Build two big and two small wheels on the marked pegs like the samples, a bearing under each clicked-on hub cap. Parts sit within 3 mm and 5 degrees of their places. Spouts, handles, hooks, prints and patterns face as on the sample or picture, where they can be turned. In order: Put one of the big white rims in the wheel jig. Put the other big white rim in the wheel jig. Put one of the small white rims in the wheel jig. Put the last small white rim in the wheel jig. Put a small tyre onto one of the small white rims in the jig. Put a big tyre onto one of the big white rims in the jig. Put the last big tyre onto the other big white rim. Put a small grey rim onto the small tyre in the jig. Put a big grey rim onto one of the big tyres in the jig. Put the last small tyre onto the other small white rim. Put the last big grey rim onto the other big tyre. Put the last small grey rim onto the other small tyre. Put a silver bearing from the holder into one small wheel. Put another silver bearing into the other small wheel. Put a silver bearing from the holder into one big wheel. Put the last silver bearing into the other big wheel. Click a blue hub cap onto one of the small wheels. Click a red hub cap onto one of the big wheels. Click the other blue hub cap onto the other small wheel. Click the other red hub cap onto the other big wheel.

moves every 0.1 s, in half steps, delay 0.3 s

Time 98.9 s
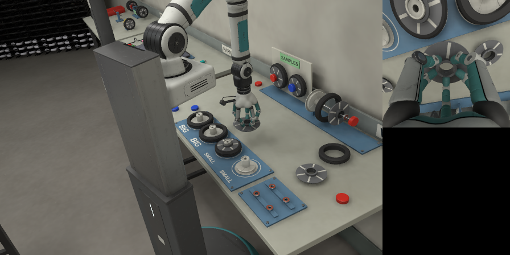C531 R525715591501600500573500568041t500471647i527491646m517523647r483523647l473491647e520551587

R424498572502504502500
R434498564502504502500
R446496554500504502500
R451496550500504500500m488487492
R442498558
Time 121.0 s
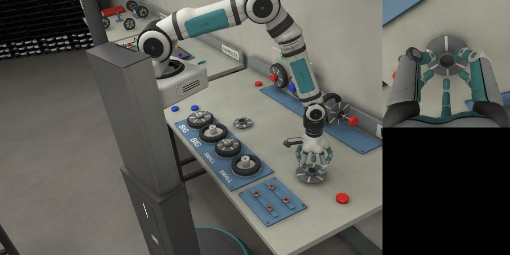C531 R578728515500600500580500560060t500462646i536489647m522531646r478531646l464488647e539571521

hold
hold
hold
hold
hold
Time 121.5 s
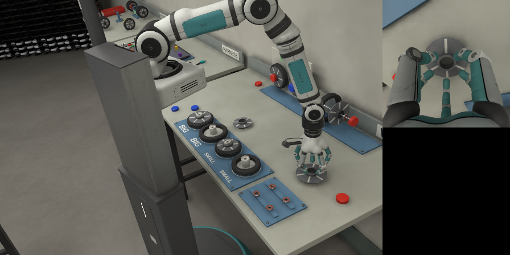C531 R578729515500600500580500560060t500462646i536489647m522531646r478531646l464488647e538572521

R498506500
R498514502
R498518502
R498518500t500501500i498501500m499499500r500499500l501501500
R498516500t500505500i494502500m497496500r502496500l505502500
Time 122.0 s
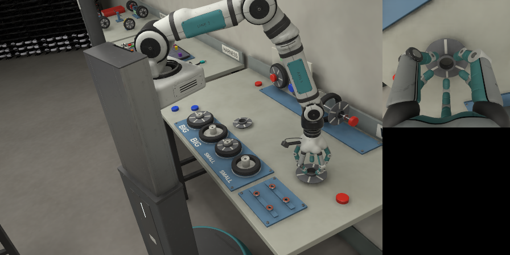C531 R578729515500600500580500560060t500462646i536489647m522531646r478531646l464488647e538572521

R498510500t500508500i491503500m495493500r505494500l508503500
R498504500t500510500i489503500m494492500r506492500l510503500
Rt500510500i494502500m493491500r507491500l511503500
Rt500505500i499500500m497496500r503496500l501500500
R498500500t500502499i495501498m499498499r501498499l504501498
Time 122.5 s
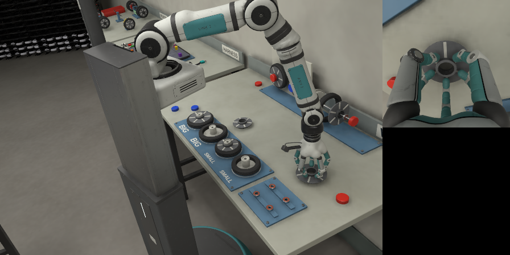C531 R578734515500600500580500560053t500467646i531490647m520528646r479528646l467490647e539577521

Rt500507496i488504494m495492495r505493495l510503495
Rt500511494i482506491m491487492r509487492l517505492
Rt500512494i481506491m490486492r510486492l518505491
Ri482506492l518505492
R496488500
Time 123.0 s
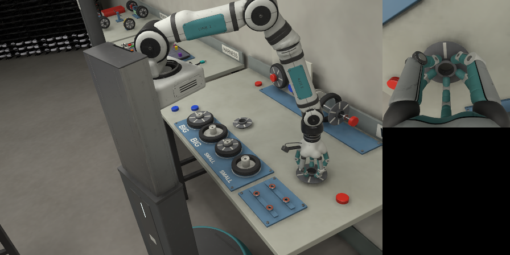C531 R578734515500600500580500560042t500471647i527491647m517524647r483524647l471491647e539577521

R496476502
R490460510
R479448521500502500500
R461444535
R446448552500502500500
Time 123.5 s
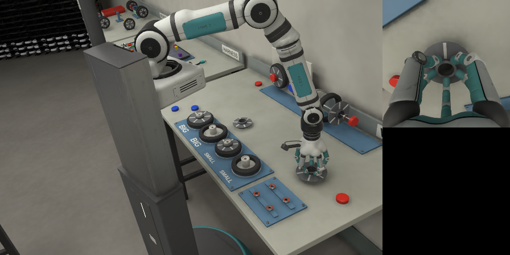C531 R577731515500600500580500560041t500472646i526492647m516523646r483523646l472491646e539575521

R438458562500504500500
R432468566
R428476568500504502500
R428484570
R428490570500504500500
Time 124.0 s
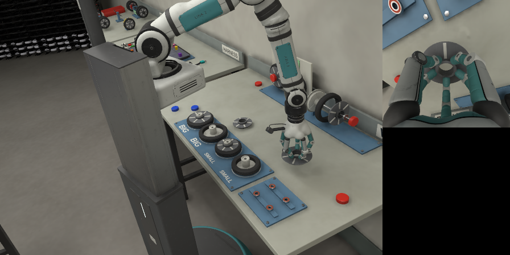C531 R565718528501600500582500558041t500472646i526492647m516523646r483523646l472491646e535559529

R426494570
R426496570502502500500
R428496568500504500500
R428498568
R428498570500502500500m492485492r509486493
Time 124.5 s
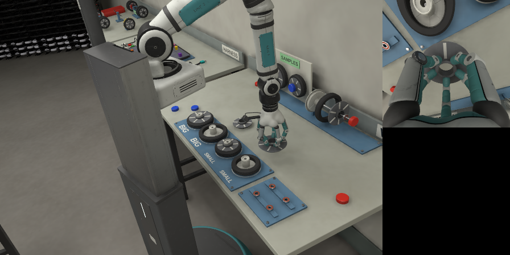C531 R545715548500600500584500555041t500472646i526492647m516523646r483523646l472491646e532552544

R428498570500504500500
R428498570
R428500568502504502500
R428500568
R430498568502502500500
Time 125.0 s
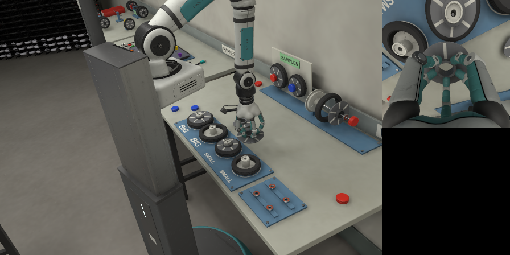C531 R525715568501600499585500552040t500472646i526492647m516523646r483523646l472491646e525550566

R428498568502504500500
R428500568
R430502566500502502500
R436502564500504502500
R442502558
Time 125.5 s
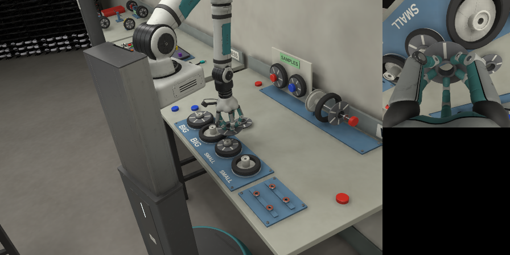C531 R505715587501600500587500549040t500472646i526492647m516523646r483523646l472491646e510550589

R451502546502502500500
R463504533502502500500
R479506519
R492508508
R498506502
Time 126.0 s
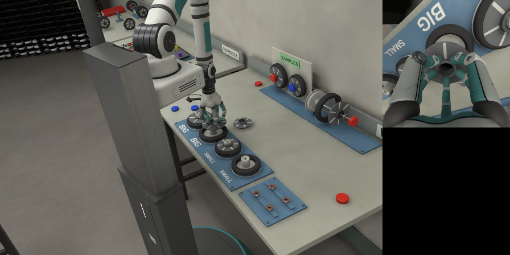C531 R488716603501600500588500547040t500472646i526492647m516523646r483523646l472491646e490551605

R500502500
R500500498
hold
hold
hold
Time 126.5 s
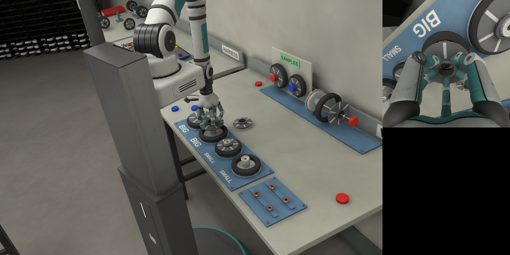C531 R486718606500600500588500547040t500472646i526492647m516523646r483523646l472491646e487553608

hold
R500498496
R502498494
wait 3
R498506498
R498512500
R498516500
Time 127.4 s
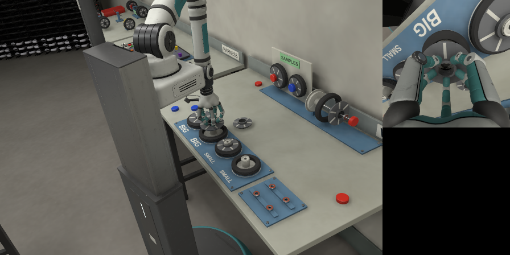C531 R487718605500600500588500547040t500472646i526492647m516523646r483523646l472491646e488553607

R500518498
R500524498
R500528498t500509496i487505494m493489495r506489495l513503495
R500524496t500503499i495502499m498496499r502496499l505501499
R500516498t500499500i501500500m501500500r500501500l499500500
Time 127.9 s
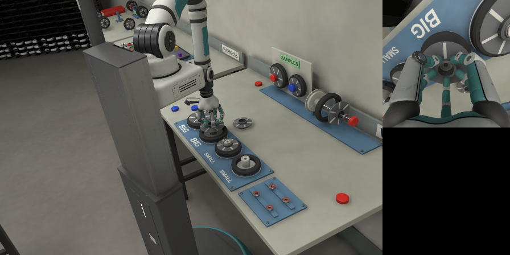C531 R486722606500600500588500547040t500472646i526492647m516523646r483523646l472491646e488557609

R500508498
Rm500500499
hold
hold
Rt500497500i503499500m502502500r498502500l498499500
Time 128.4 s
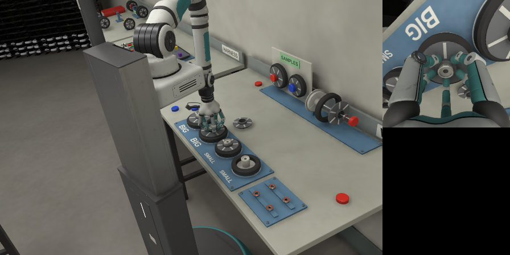C531 R486727606500600500588500547044t500470647i527491647m517524646r482525646l470491647e489563611

R500498498t500493500i509497500m505506500r495506500l493498500
R500494498t500492500i510497500r495507500l492497500
R498490496t500495500r497504500l494498500
R498482496i502499500r499501500l499499500
R502472498t500499500
R514466504l501500500
R530466513
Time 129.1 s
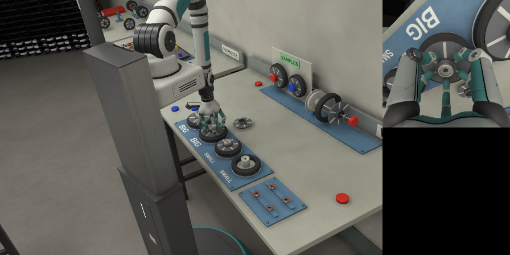C531 R486726606500600500588500547059t500463646i537488647m522530646r478531646l463488647e489562611

R551478520
R565492528
R571498532r500501500
R571498534
R571498532
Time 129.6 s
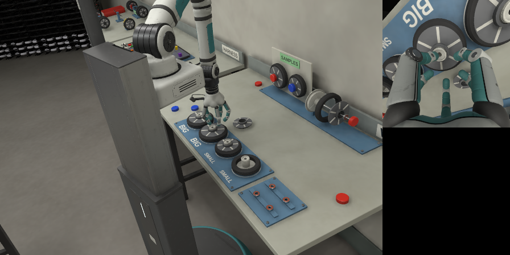C531 R495719609500600500588500547060t500462647i536488647m522530646r478530646l464488647e492555606

R571502530
R569510528
R561518526
R545526521
R528532511
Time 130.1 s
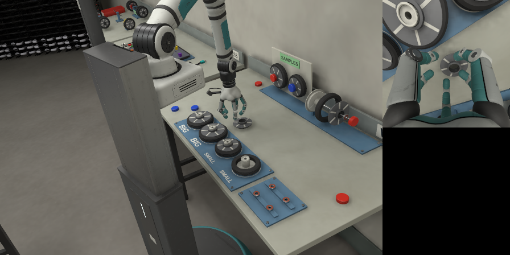C531 R515720619500600500588500547060t500462647i536488647m522530646r478531646l464488647e501557601

R514528504
R504518500
R500510498
hold
R500500498
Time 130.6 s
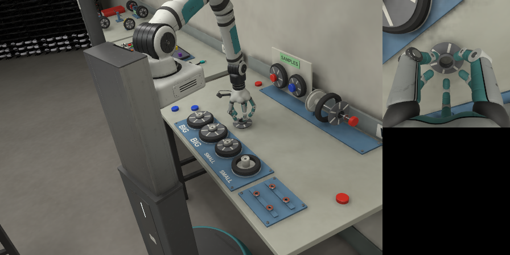C531 R524727623500600500588500547060t500462647i536488647m522530646r478531646l464488647e506566601

hold
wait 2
R500504498
R498512496
R498518496
R500520498t500502500i499501500r500499500l502501500
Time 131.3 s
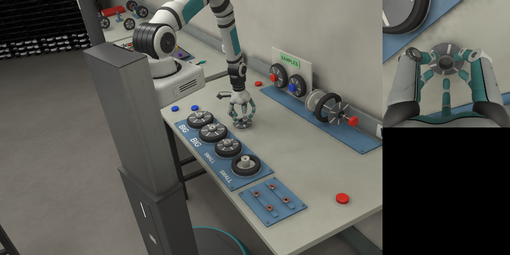C531 R524729623500600500588500547060t500462647i536488647m522530646r478531646l464488647e507568602

R500516498t500505500i495502500m498497500r502496500l505502500
R500510498t500508500i492503500m495494500r504493500l508503500
Rt500510500i490503500m494491500r506491500l510503500
Rt500511500i490503500m494491500r507491500l510503500
Rt500499500i495502500m498497500r503496500l505502500
